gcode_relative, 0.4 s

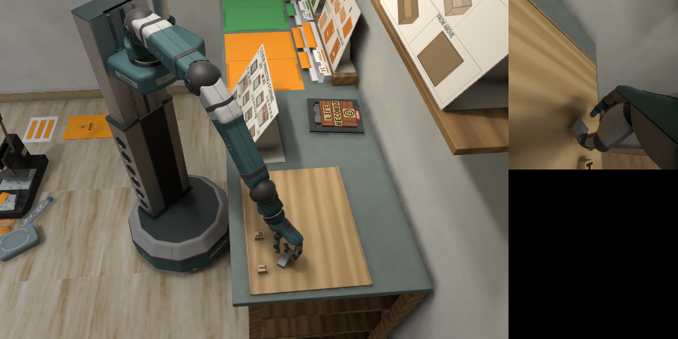R 773 -149 57, 4 -28 -96, 99 16 0, 23, tips 15 20 124, 15 74 125, 6 43 74. Base. Camera 1058 -658 1172, -40 49 -77, 77 63 0

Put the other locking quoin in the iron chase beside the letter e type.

G91 G1 X0.2 Y-3.1 Z-12.0 A0.0 B0.0 C0.0 S23.3
